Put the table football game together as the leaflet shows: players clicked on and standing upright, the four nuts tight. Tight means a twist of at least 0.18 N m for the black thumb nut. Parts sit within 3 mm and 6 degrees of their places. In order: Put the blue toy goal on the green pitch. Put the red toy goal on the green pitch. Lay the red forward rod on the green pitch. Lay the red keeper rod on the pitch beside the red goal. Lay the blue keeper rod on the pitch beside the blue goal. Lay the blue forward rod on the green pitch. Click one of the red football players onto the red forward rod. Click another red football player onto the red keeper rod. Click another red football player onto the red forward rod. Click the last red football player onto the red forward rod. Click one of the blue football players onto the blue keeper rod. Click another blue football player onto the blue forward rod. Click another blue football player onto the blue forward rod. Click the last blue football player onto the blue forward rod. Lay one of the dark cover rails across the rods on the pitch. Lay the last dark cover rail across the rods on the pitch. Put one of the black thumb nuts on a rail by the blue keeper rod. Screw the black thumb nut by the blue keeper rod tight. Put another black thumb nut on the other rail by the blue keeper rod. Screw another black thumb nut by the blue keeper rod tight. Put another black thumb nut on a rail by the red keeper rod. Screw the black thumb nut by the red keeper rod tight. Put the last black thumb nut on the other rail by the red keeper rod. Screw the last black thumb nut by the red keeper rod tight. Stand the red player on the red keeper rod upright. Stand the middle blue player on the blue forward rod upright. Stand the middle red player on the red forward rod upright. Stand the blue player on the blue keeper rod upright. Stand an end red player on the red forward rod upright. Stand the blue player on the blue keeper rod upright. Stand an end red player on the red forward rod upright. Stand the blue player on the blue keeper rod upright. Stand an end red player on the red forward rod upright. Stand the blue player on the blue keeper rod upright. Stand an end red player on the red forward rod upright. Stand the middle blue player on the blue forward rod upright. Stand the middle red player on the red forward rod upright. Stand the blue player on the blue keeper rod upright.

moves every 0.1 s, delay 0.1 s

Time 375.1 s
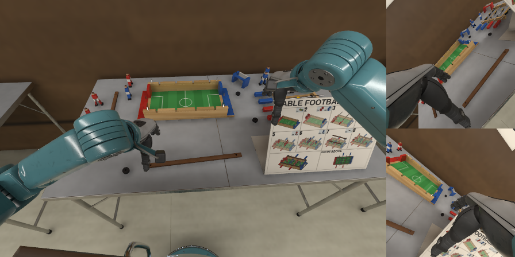C551 R558582344500600500507500600096t515488623i521606624m504606625e609564280 L473600319500600500492500400096t515512623i521394624m504394625e406584282

hold
R500503500e498505500 L500503500e502506498
R500510500e496516501 L500509500e506518496
R500518501e494528503 L500517500e509530495
R500524501e494534503 L500524501e509536494
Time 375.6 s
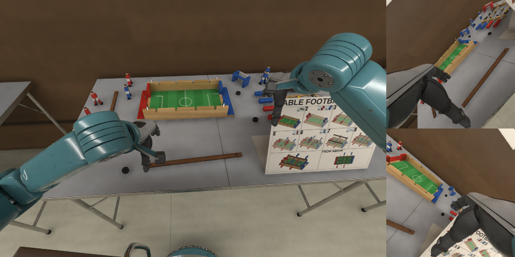C551 R558582344500600500507500600096t515488623i521606624m504606625e608567280 L473600318500600500492500400096t515512623i521394624m504394625e408587279

R500528501e494536502 L500529501e509537492
R500527500e495533502 L500527500e508535494
R500523500e496531504 L500523499e508532497
R500522500499500500500e496530504 L500522501499500500500e511534496
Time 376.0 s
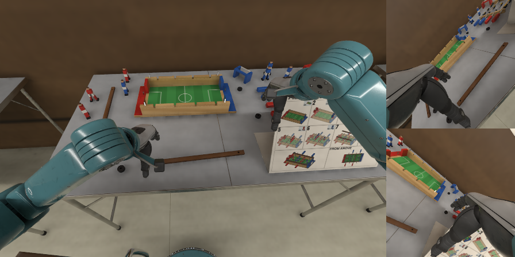C551 R557583340500600500507500600096t515488623i521606624m504606625e606572277 L472601315500600500492500400096t515512623i521394624m504394625e411592273

R500522500e496529504 L501523502e512533496
R500519500500500500500e496528504 L500524502499500501500e508529499
R500514499e495527507 L500521501499500501500e505524505
Re494520506 L500512501499500500500e503516507
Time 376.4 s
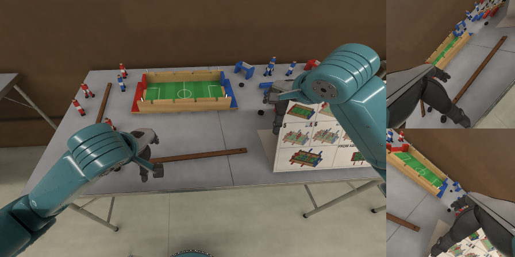C551 R557582337500600500507501600096t515488623i521606624m504606625e604575276 L472602312499600498492498400096t515512623i521394624m504394625e414595269

hold
hold
hold
hold
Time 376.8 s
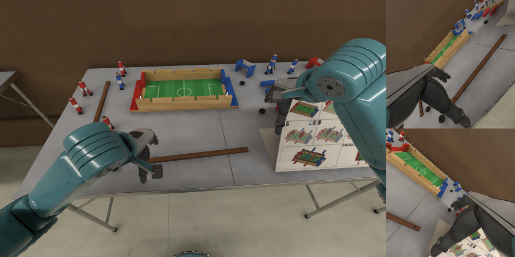C551 R557581336500600500507500600096t515488623i521606624m504606625e603575276 L472601312500600497492497400096t515512623i521394624m504394625e415595270

hold
L502492501e482474526
L501491502e478468531
Le488482516
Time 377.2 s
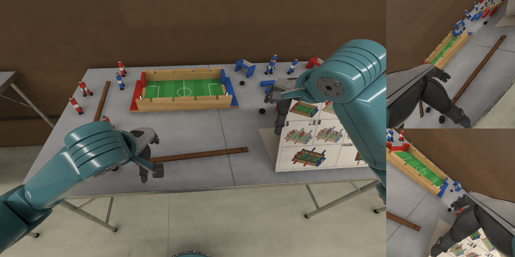C551 R557581336500600499507501600096t515488623i521606624m504606625e603575276 L473599312499600498492498400096t515512623i521394624m504394625e410588277

hold
R500500499501500500500
hold
L500500500
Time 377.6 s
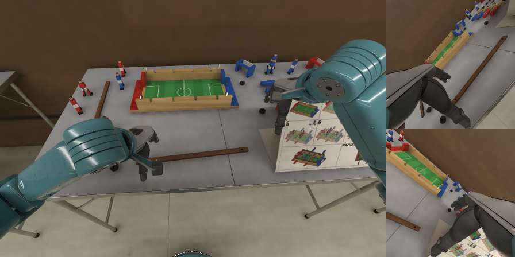C551 R557581336500600500507500600096t515488623i521606624m504606625e603575276 L473599312500600497492497400096t515512623i521394624m504394625e409587278

L497495502e497493505
L492485507e490480513
L486473512e482466520
L480462514e475455522
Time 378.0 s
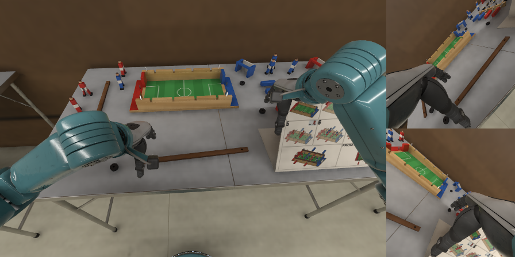C551 R557581336500600500507500600096t515488623i521606624m504606625e603575276 L468591315499600497492497400096t515512623i521394624m504394625e405580283

L476456516e471448518
L474453517e470444511
L474453518e472444504
L475454518e474446498
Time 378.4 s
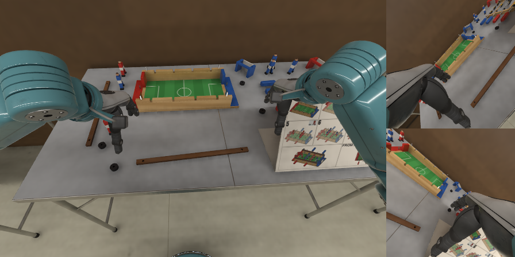C551 R557581336500600500507500600096t515488623i521606624m504606625e603575276 L457571323499600497492497400096t515512623i521394624m504394625e392557288

L478458516e479452495
L481465513e485461493
L485473510e490472493
L489480508
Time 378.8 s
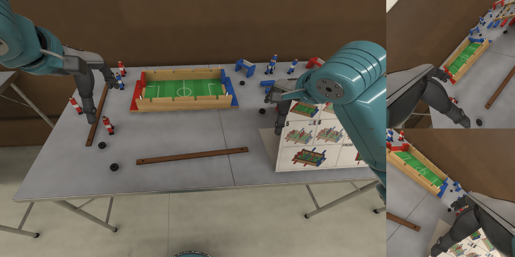C551 R557581336500600500507500600096t515488623i521606624m504606625e603575276 L450557328500600497492497400096t515512623i521394624m504394625e385540285

L493488505
R500500501
hold
hold
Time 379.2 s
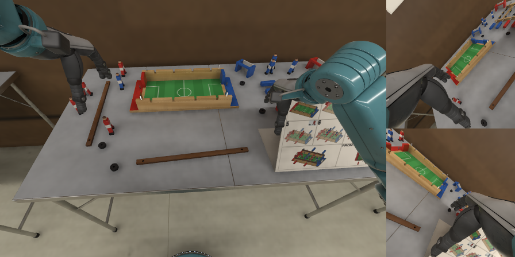C551 R557581336500600500507500600096t515488623i521606624m504606625e603575276 L449555329500600497492497400096t515512623i521394624m504394625e385539285

hold
Re505494501
Re516481501
Re524471501
Re524466501
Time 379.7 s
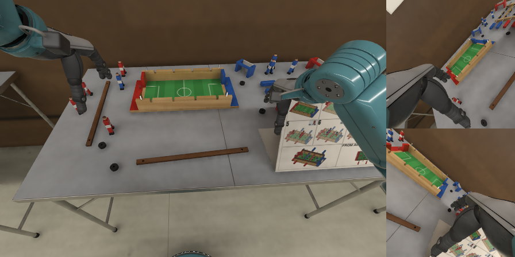C551 R557581336500600500507500600096t515488623i521606624m504606625e609568276 L449555329500600497492497400096t515512623i521394624m504394625e385539285

Re521465500
Re518465500
Re515466500
R500500500e513466500
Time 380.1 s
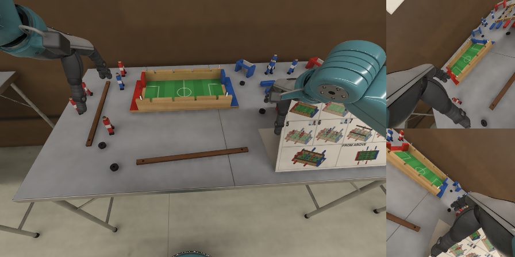C551 R557581336500600500508500600096t515488623i521606624m504606625e617554277 L449555329500600497492497400096t515512623i521394624m504394625e385539285

Re509467500
Re508467499
Re506467499
Re504468499
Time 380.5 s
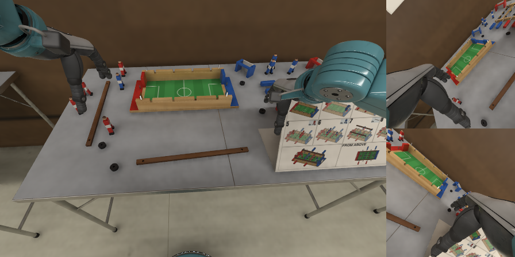C551 R557581336500600500507500600096t515488623i521606624m504606625e620540277 L449555329500600497492497400096t515512623i521394624m504394625e385539285

Re501468500
Re501468499
Re499469499
Re497477500
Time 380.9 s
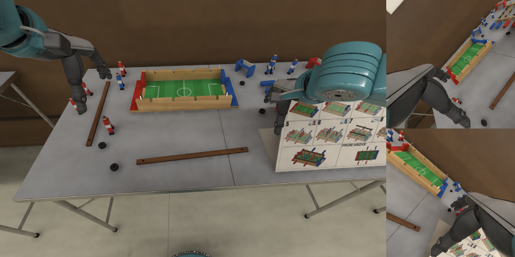C551 R557581336500600500507500600096t515488623i521606624m504606625e620526276 L449555329500600497492497400096t515512623i521394624m504394625e385539285

hold
hold
hold
Rt500506501i500494501m500494500
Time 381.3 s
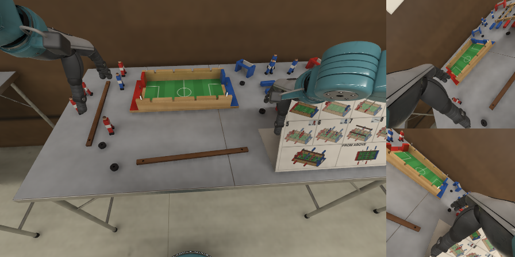C551 R557581336500600500507500600096t515488623i521606624m504606625e620524276 L449555329500600497492497400096t515512623i521394624m504394625e385539285

Rt500511501i500489501m500488500
Rt500511501i500488501m500488500
Ri500496500m500499500
Rt500511501i500494501m500497500
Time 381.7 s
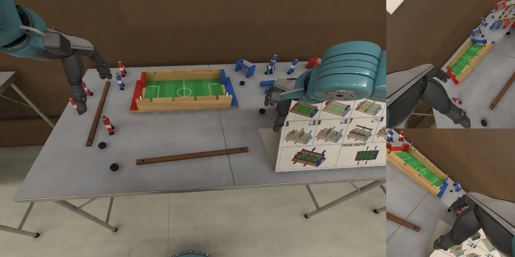C551 R557581336500600500507500600080t515500625i521593626m504596625e620524276 L449555329500600497492497400096t515512623i521394624m504394625e385539285

Rt500502500i500499500m500497500
Rt500502500i500497500m500495500
Ri500499499m500496500
Rt500509500i500496500m500497500
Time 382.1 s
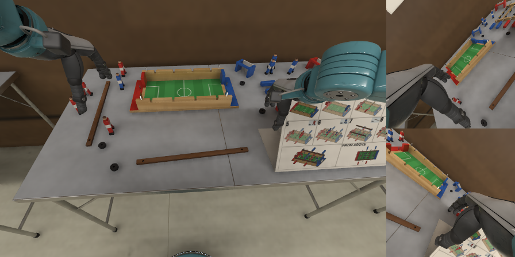C551 R557581336500600500507500600071t515504625i521589626m504591625e620524276 L449555329500600497492497400096t515512623i521394624m504394625e385539285

Rt501521498i500489500m500493499
Rt500502500i500497500m500498500
Rt500491500i500504500m500501500
hold
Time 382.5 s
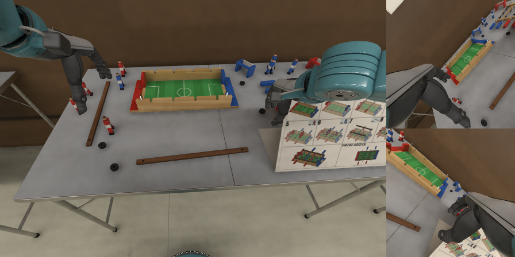C551 R557581336500600500507500600061t515511625i521586626m504588625e620524276 L449555329500600497492497400096t515512623i521394624m504394625e385539285

hold
hold
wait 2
B500500501
B503498507
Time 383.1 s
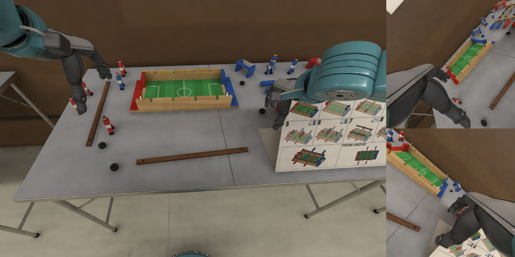C551 R557581336500600500507500600070t515505625i521589626m504589625e620524276 L449555329500600497492497400096t515512623i521394624m504394625e385539285

B509494519
B515489531
B520486543
B524483553
